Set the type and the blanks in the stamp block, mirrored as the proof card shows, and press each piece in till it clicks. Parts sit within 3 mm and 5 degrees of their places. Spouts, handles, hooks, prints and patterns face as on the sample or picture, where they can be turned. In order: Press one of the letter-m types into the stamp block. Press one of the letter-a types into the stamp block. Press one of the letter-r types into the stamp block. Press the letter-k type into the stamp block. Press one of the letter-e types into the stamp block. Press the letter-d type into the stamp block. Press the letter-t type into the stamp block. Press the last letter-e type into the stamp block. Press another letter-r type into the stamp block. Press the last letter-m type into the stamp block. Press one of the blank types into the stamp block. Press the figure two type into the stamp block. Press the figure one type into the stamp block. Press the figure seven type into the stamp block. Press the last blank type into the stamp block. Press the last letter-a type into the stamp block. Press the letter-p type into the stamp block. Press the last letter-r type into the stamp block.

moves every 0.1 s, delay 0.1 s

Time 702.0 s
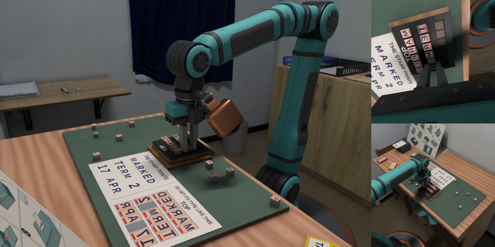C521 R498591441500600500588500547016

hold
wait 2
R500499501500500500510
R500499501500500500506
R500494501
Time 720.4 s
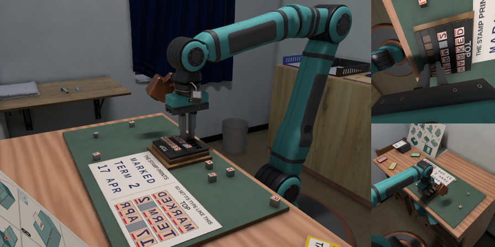C521 R498591459500600500412500452016

R501494501
R500488502
R494484503500497500500
R484484506500493500510
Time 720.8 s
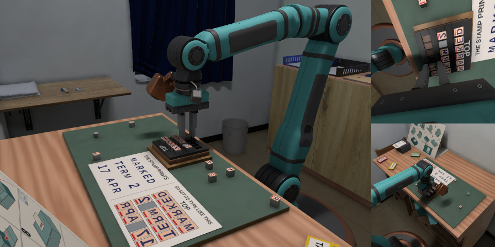C521 R498590459500600500412500452022

R465487510500485500500
R448491515500478500500
R432494519500471500500
R422497522500467500500
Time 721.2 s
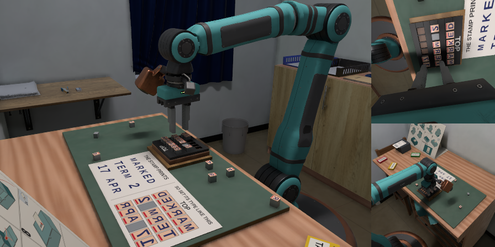C521 R489586461500600500419500442032

R417498524500465500500
R415499525500464501500
R414499525500463501500
R415500525500463501500
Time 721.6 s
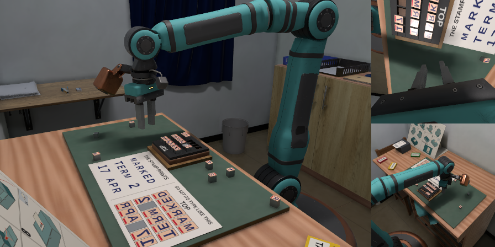C521 R465585468501600500444500417032

R418501524500465501500
R425502522500468501500
R440504517500475501500
R457507512501482501500
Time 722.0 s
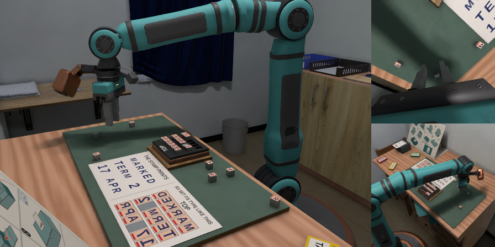C521 R439585475501600499479500402032

R476511507501489501500
R489513504
R497510502
hold
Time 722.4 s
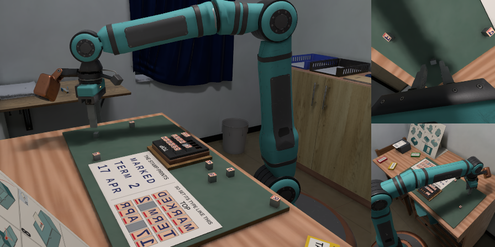C521 R428589478500600500495500400032

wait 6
R502498500
hold
hold
R502506499
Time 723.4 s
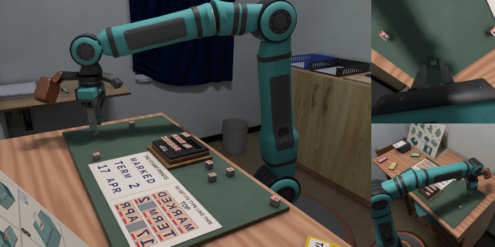C521 R428590478500600500496500400032

R502513499
R502517499
R502516500
hold
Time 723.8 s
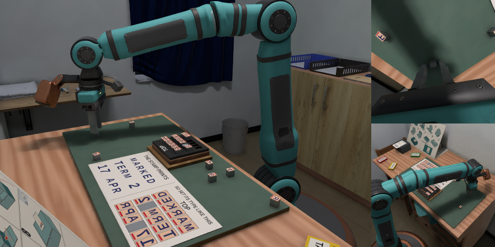C521 R428593478500600500496500400032

hold
R501501500
hold
R501499500500500500469
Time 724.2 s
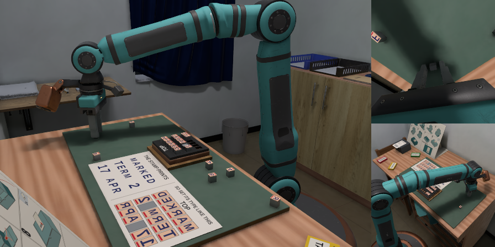C521 R428596478500600500496500400032

hold
hold
hold
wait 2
R501491501
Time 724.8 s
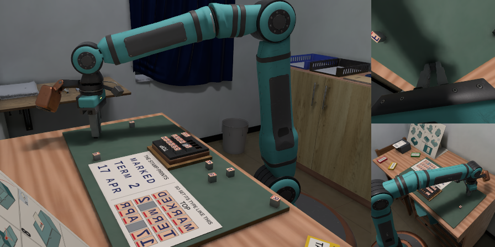C521 R428596478500600500496500400016

R503482500
R509471498500503500500
R519465495500507500500
R537466489500515500500
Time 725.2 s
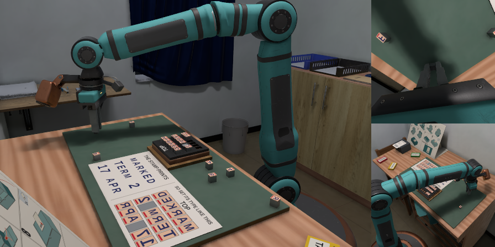C521 R430590477500600500493500400016

R555472483500522500500
R572481477500529500500
R582488474500533500500
R587495473499535500500
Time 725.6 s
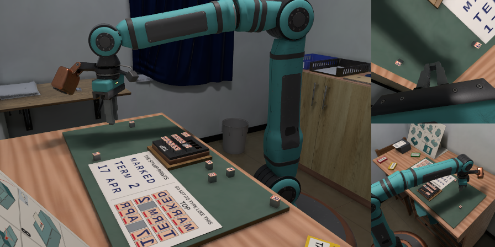C521 R445583472500600500471500404016

R589497473499536500500
R590499473499537500500
R589499473500537500500
R586500474500535499500
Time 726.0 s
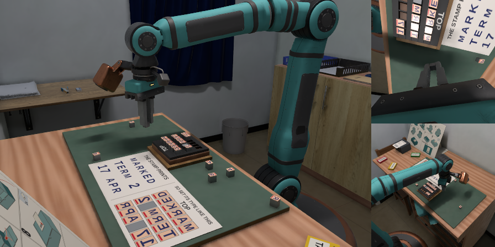C521 R472582464499600500437499422016

R579502476500532499500
R563505481499525499500
R545507486499518499500
R526508492499511499500
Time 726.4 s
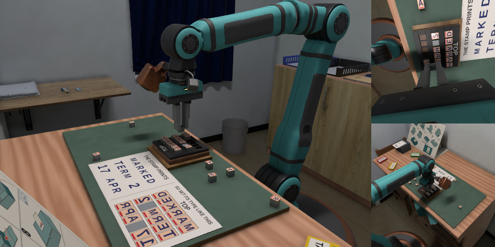C521 R495583456499600500415499447016

R513507496
hold
hold
hold
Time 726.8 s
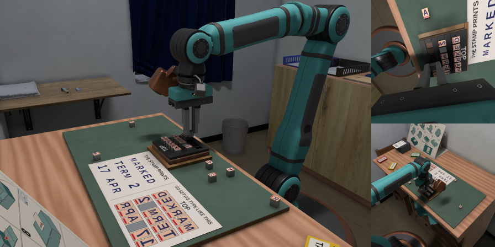C521 R500586455500600500412500453016

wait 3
R500500501
hold
hold
R500504501
R500508501
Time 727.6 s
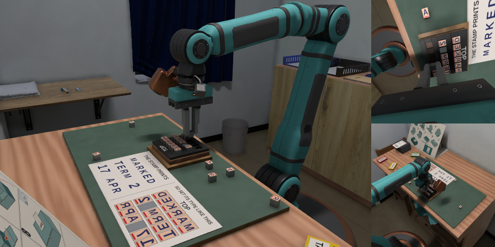C521 R500586455500600500412500453016

R500511501
R500511500
R500512500
R500513500
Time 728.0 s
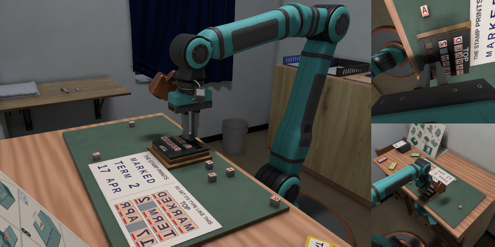C521 R500590455500600500412500453016

R500514501
R501513501
R500513501
R500511501
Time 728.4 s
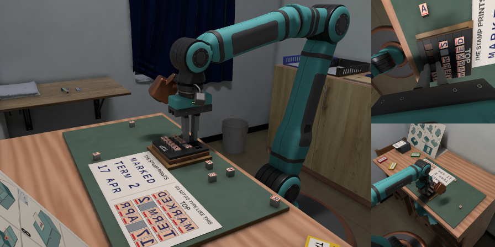C521 R500591455500600500412499453016

R500506501
R500500501
R500498501
hold
hold
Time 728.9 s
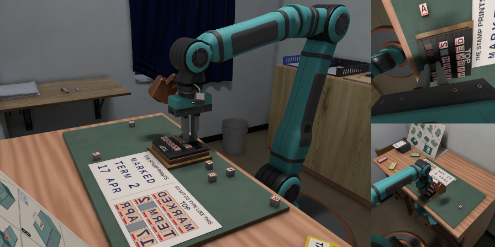C521 R500591455500600500412500453016

hold
R500499501500500501510
R500498501500500501506
R501494501
R501488500500499500500
